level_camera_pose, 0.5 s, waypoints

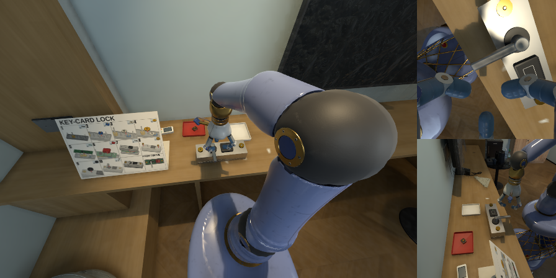R 40 516 377, 0 100 -2, 77 1 64, 38, tips 0 -27 133, 23 13 133, -24 13 133. Camera 701, 0 78 63, 100 0 0
R510629344500600498577501564038t500500500i500500500m500500500

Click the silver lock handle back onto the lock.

done
